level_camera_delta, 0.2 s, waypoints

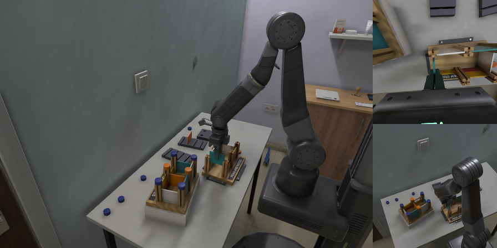R 144 622 856, 0 100 0, 48 0 88, 3. Base. Camera 747, 0 47 88, 100 -1 0

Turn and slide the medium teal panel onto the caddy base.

R500527500500500500501 B500500500
